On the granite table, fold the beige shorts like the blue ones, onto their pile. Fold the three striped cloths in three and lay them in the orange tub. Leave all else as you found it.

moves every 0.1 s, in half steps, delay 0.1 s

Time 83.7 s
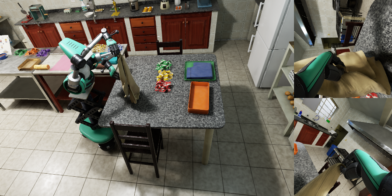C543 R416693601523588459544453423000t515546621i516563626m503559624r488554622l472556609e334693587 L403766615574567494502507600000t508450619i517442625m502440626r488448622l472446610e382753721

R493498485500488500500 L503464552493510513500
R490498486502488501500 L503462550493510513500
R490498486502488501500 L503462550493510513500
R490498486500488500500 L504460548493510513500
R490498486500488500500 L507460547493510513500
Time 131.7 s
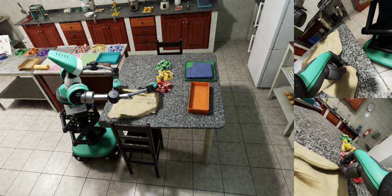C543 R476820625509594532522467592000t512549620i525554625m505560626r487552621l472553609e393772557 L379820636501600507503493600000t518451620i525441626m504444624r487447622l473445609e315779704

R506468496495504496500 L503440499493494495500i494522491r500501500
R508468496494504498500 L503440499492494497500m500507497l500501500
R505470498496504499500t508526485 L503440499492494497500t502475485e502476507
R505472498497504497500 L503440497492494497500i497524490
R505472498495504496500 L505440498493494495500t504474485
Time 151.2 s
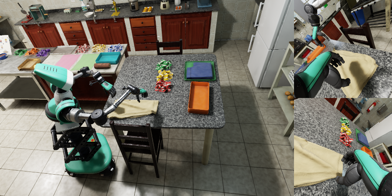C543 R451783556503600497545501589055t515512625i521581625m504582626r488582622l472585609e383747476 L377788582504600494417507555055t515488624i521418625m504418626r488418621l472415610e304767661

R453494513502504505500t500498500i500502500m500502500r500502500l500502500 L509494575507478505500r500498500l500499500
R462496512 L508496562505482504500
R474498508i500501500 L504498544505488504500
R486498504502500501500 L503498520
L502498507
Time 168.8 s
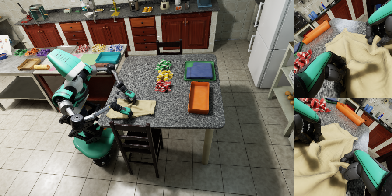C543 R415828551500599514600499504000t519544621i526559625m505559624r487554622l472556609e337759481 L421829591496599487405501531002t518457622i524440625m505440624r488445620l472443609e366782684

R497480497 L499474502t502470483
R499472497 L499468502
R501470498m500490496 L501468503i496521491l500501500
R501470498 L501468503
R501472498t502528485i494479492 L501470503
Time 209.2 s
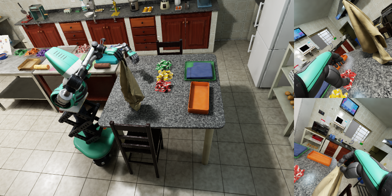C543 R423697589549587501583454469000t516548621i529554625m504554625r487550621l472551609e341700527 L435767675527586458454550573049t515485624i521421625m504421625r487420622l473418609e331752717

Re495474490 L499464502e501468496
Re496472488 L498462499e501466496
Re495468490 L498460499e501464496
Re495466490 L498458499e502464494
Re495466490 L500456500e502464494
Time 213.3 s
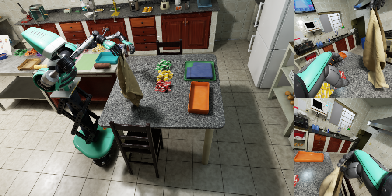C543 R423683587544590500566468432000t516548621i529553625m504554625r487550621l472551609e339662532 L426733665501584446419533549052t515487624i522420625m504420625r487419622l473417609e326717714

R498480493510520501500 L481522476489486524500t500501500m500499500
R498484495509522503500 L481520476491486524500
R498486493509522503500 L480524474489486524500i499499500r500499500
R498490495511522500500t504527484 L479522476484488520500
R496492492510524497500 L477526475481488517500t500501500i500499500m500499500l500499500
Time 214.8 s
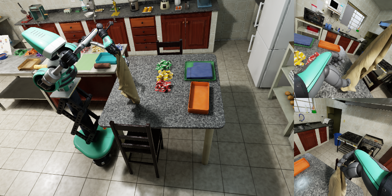C543 R422677581549587496509491401000t516550621i529553625m505555626r487550621l472551609e340664550 L408752642496542410401509509057t515489625i521417625m504417625r487416621l473414609e312712720

R496496492509524493500 L472532467475488510500e469566491
R497496490508524494500 L472530467475488510500e467568486
R496498492508520496500 L476526472478490509500
R498498493506516496500 L481518481485492505500
L489510488492496504500
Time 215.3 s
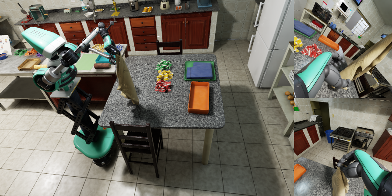C543 R421677579552585493489499401000t516550621i529553625m505555626r487550621l472551609e339665555 L402759634503523403400501497059t515490625i521416625m504416625r487416621l473413609e305728718

hold
hold
R498498499
hold
hold
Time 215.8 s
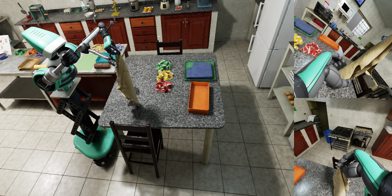C543 R422677579553585492486499401000t516550621i529553625m505555626r487550621l472551609e339665556 L401759633504521402400499496059t515490625i521416625m504416625r487416621l473413609e303731717

hold
hold
hold
R498498499502502501500
hold
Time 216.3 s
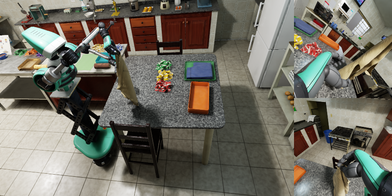C543 R421677579553585492486499401000t516550621i529553625m505555626r487550621l472551609e339665556 L401759633504521402400500496059t515490625i521416625m504416625r487416621l473413609e303730717

R497496501500500500500
hold
Rm500488494
hold
hold
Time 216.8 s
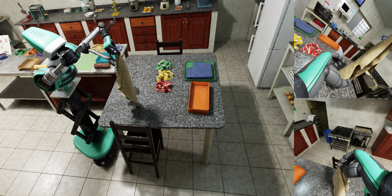C543 R421677579552585492486500401000t516550621i529553625m505555626r487550621l472551609e339665557 L401759633504521402400500496059t515490625i521416625m504416625r487416621l473413609e303730717

Rr500499500
hold
hold
hold
hold
hold
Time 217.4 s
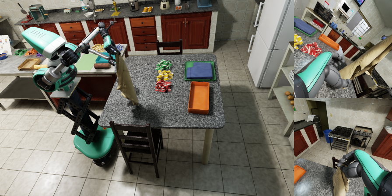C543 R421677579552585492486500401000t515550621i529553625m505555626r487549621l472551609e339665557 L401759633503521402400500496059t515490625i521416625m504416625r487416621l473413609e303730717

hold
hold
hold
hold
hold
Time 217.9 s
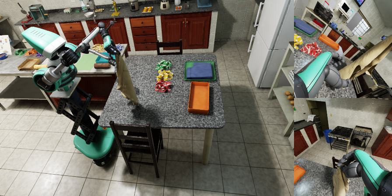C543 R421677579552585492486500401000t515550621i529553625m505555626r487549621l472551609e339665557 L401759633504521402400500496059t515490625i521416625m504416625r487416621l473413609e303730717

hold
hold
hold
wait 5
L493500491498494499500
L486502480498488499500
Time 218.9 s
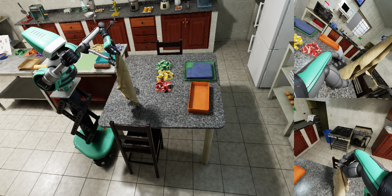C543 R421677579552585492486500401000t515550621i529553625m505555626r487549621l472551609e339665557 L401759633504521402400500496059t515490625i521416625m504416625r487416621l473413609e303730717

R498498499 L476502466496480499500
L471500458496474499500l500501500
L466500452494470498500
L468500453495470496500t500499500i500501500r501501500e463552472
L471500451494470498500e471550468
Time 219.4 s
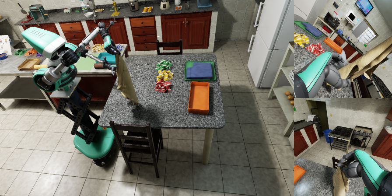C543 R421677579552585492486500401000t515550621i529553625m505555626r487549621l472551609e339665557 L395760623524517405403500475059t515490625i521416625m504416625r487416621l473414609e295739713

L473498450494470498500l500501500e475554462
L476500449494470498500m500501500e473564446
L476502449494470498500i500501500m501500500e471572432
L478500448494470498500m500501500e469574419
L483502445496472499500r500501500e467572408
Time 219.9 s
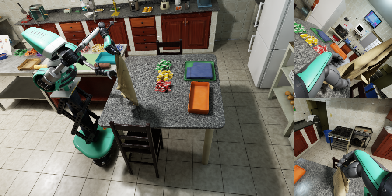C543 R421677579552585492486500401000t515550621i529553625m505555626r487549621l472551609e339665557 L390760610550512414413501450057t515489625i521417625m504417625r488416621l473415609e287754701

L486502444496472499500t500495500i500503500m500501500e469564398
L488502445497470497500t500499500i500501500m500501500l500501500
L488502445497470497500t500495500i500503500m500502500
L489500443497470497500t500501500i500499500m500501500r500501500
L489500443497470497500e500526404
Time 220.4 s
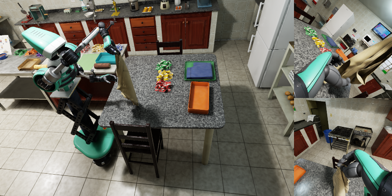C543 R421677579552585492486500401000t515550621i529553625m505555626r487549621l472551609e339665557 L387760597571509430430501429052t515486625i521420625m504418625r488417622l473416609e279770675

L489500441497470497500i500499500e520520420
L489500441497472497500e534516427
L490500445497474497500e541512434
L494500464498484499500e554510473
L498498487500494500500e569504516
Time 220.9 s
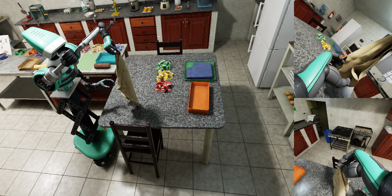C543 R421677579552585492486500401000t515550621i529553625m505555626r487549621l472551609e339665557 L385760583587505450450501413054t515487625i521419625m504419625r488418622l473416609e284775653

L500498500e578500538
Le581494542
Le581490535
Le580484531
R499498497 L500500489500496500500t500499500m500501500r500501500l499501500e566486505
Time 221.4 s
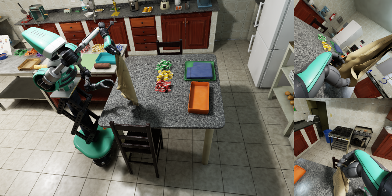C543 R421677579552585492486500401000t515550621i529553625m505555626r487549621l472551609e339665557 L385760583587505451451501413054t515488625i521419625m504419625r488418622l473416609e303775660

L496500469498484499500e536498451
L491500452498478499500e509506414
L491500454499478497500e498504416
L492498468499484497500e497500442
L496498486
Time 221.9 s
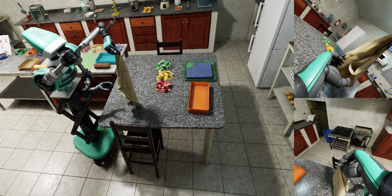C543 R421677578552585492486500401000t515550621i529553625m505555626r487549621l472551609e339665557 L384760575593503464464501407053t515487625i521419625m504419625r488419622l472417609e312774649

L499500497
hold
hold
hold
hold
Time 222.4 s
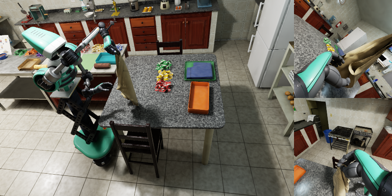C543 R422677579552585492486500401000t515550621i529553625m505555626r487549621l472551609e339665557 L384760574594503466466500406053t515487625i521419625m504419625r488419622l472417609e312774645

hold
hold
hold
hold
hold
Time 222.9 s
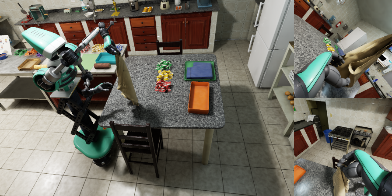C543 R421677579552585492486500401000t515550621i529553625m505555626r487549621l472551609e339665557 L384760574594503466466500406053t515487625i521419625m504419625r488419622l472417609e312774645

hold
hold
hold
hold
hold
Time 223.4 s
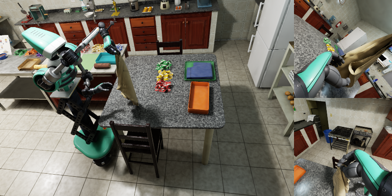C543 R421677579552585492486500401000t515550621i529553625m505555626r487549621l472551609e339665557 L384760574594503466466500406053t515487625i521419625m504419625r488419622l472417609e312774645

hold
hold
hold
hold
hold
hold
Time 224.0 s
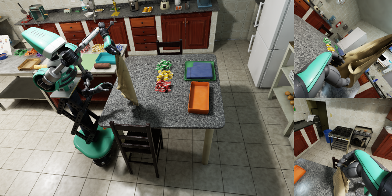C543 R421677579552585492486500401000t515550621i529553625m505555626r487549621l472551609e339665557 L384760574594503466466500406053t515487625i521419625m504419625r488419622l472417609e312774645

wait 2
L506500500t500502500i500499500m500498500r499498500l500498500
L517500500t500503500i500498500m500497500r499497500l500497500
L526500499500502500500t500505500i500495500m500495500r500495500l500495500
L533502497t500503500i500498500m500498500r500498500l500498500
L537502496t500507500i500493500m500494500r500494500l501497500
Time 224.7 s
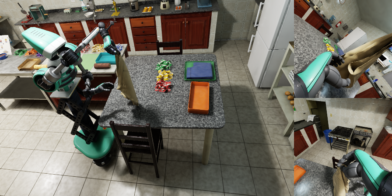C543 R421677579552585492486500401000t515550621i529553625m505555626r487549621l472551609e339665557 L387760574594503465465500406058t515489625i521417625m504417625r487416622l472414609e313774645

L537500496498502499500t500502500i500498500m500498500r500498500l500498500
L537500496t500507500i500493500m500493500r500493500l500495499
L537500496501502498500l500495498e523492495
L538500494e525490496
L538500494500502500500
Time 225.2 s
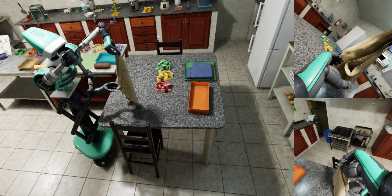C543 R421677579552585492486500401000t515550621i529553625m505555626r487549621l472551609e339665557 L397760573593502464464500407073t515497625i521409625m504409625r487409622l473408608e317772643

L536498494499504502500
L536498496
L536498494500502500500
L534500493500502500500
L528498493
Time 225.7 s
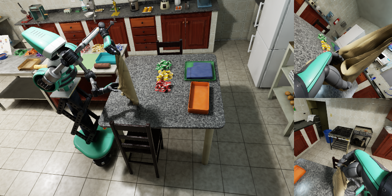C543 R421677579552585492486500401000t515550621i529553625m505555626r487549621l472551609e339665557 L407761571593502462462500407076t515499625i521408625m504408625r487407622l473408608e322770641

L520498497500502500500
L511498500
hold
hold
hold
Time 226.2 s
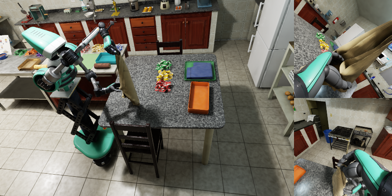C543 R422677579552585492486500401000t515550621i529553625m505555626r487549621l472551609e339665557 L411760570592502461461500408076t515499625i521408625m504408625r487407622l473408608e324769640

hold
L500500500
hold
hold
hold
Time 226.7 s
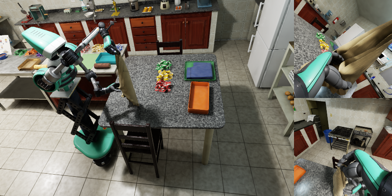C543 R421677579552585492486500401000t515550621i529553625m505555626r487549621l472551609e339665557 L412761570592502461461500408076t515499625i521408625m504408625r487407622l473408608e324769640

hold
hold
hold
hold
hold
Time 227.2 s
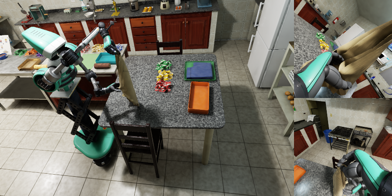C543 R421677579552585492486500401000t515550621i529553625m505555626r487549621l472551609e339665557 L412760570592502461461500408076t515499625i521408625m504408625r487407622l473408608e324769640

hold
hold
hold
hold
hold
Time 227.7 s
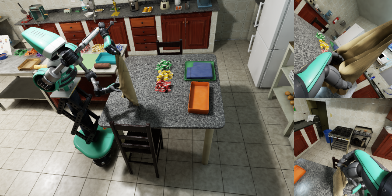C543 R421677579552585492486500401000t515550621i529553625m505555626r487549621l472551609e339665557 L412760570592502461461500408076t515499625i521408625m504408625r487407622l473408608e324769640

L498498499t500499500i500502500m500502500r500502500l499500500
Lt500496500i500503500m500501500r500506500l499503501
L498496499t501483500i500510501m500505500r500506500l499504501
Lt500497500i500504500r500503500l500501500
L500496500t500499500i500502500m500502500r500503500l500501499
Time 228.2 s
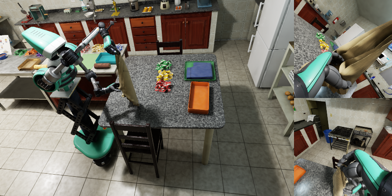C543 R421677579552585492486500401000t515550621i529553625m505555626r487549621l472551609e339665557 L411760570592502461461500408068t515494625i521411625m504410625r487412622l473413610e324769640

Lt500491499i500508500m500505500r500507500l499503499
L501496498t501477497i500514499m500508499l499503499
Lt502474496i500515499m500509499r500505500
L498496499t500502500i500501500m500501500r500499500l500497499
Lt500504501i500500501m500501500r500501500l500499500
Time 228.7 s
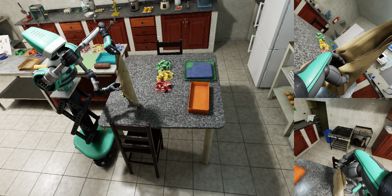C543 R421677579552585492486500401000t515550621i529553625m505555626r487549621l472551609e339665557 L412760570592502461461500408034t516472623i521427625m504420624r487419622l473418610e324769640

L498496499t499509502i500497501m500500501
Lt500505501i500498500m500502501r500502500l500502500
L500496500t500507501i500497500l500502500
Lt500504500i500499500m500503500r500503500l500504500
L500496500
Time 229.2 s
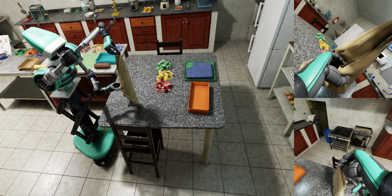C543 R421677579552585492486500401000t515550621i529553625m505555626r487549621l472551609e339665557 L411759570592502461461500408044t515481625i521423626m504421626r487420622l473418609e324769640

Lt500498500i500503500m500503500l500501500
L498496499t500494499i500504499r500506500l500505500
Lt501483497i500509498m500504499r500506500l500506500
L499498497t502470492i500516497m500508498r500506500l500507500
L499498497t503465487i500520495m501511497r500504500
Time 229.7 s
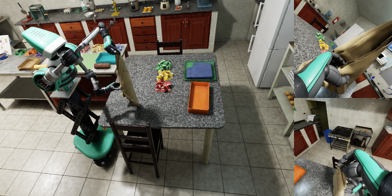C543 R421677579552585492486500401000t515550621i529553625m505555626r487549621l472551609e339665557 L411758570592502461461500408035t516476624i521428625m504425625r487427622l473425609e324769640

Lt503473488i499517495m501511497r500505500l500505500
L498496499t502484493i499512496m500510498r500507500l500507500
Li499514496m500507499r500506500l500507500
L498498499t502485493i500515495m500506499r500506500l500506500
L498498499t503484492i500517494m500507499r500505500l500505500
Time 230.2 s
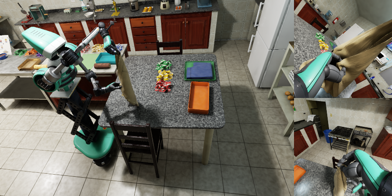C543 R421677579552585492486500401000t515550621i529553625m505555626r487549621l472551609e339665557 L411758569592502461461500408000t516452617i520439624m504438623r487436622l473434609e324769639

Lt503483491i499518493r500504500
Lt502482491m500507498r500503500l500503500
Li499520493m500507497r500503500l500503500
Lt503481490
Li500521492m501508497r500502500l499502500
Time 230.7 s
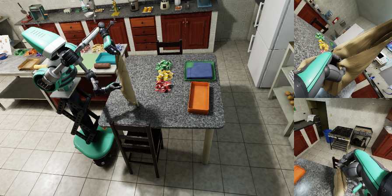C543 R421677579552585492486500401000t515550621i529553625m505555626r487549621l472551609e339665557 L411758569592502461461500408000t516451618i520439625m504440623r487442622l473440609e324769639

Lt503479489i499521492m501508498r500502500l499502500
Lt503479488m501509497r500502500
Li499522491r500502500l500502500
Lt503478487i499523491m500509496r500502500l500502500
Lm500509496
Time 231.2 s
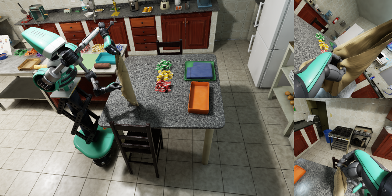C543 R421677579552585492486500401000t515550621i529553625m505555626r487549621l472551609e339665557 L411758569592502461461500408000t517452619i522440626m504441624r487445622l472443609e324769639

Lt502477487m500509496r500502500
Li492516492m501510496l500502500
Li491514493r500502500
Lt503479488i491515493
Li493517493
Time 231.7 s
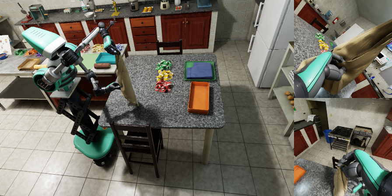C543 R421677579552585492486500401000t515550621i529553625m505555626r487549621l472551609e339665557 L411758569592502461461500408000t516449619i526446624m503441625r487447622l472445610e324769639

Li496519492m502512495
Lt508479488i500520491l500501500
Li500521490m502515493
Li496519491m501516493r500502500
Li500520491
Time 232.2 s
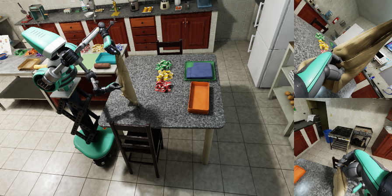C543 R421677579552585492486500401000t515550621i529553625m505555626r487549621l472551609e339665557 L411758569592502461461500408000t510448618i520445625m503438627r487448622l472446610e324769639

hold
Lr500501499l500501500
hold
Lt509478488
hold
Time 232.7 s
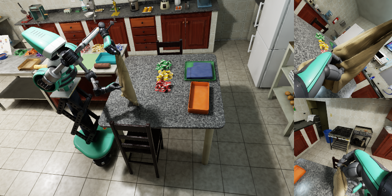C543 R421677579552585492486500401000t515550621i529553625m505555626r487549621l472551609e339665557 L411758569592502461461500408000t510448618i520445625m502438627r487449622l472447610e324769639

Li500521490
Lt509478487
Lm502517492
hold
hold
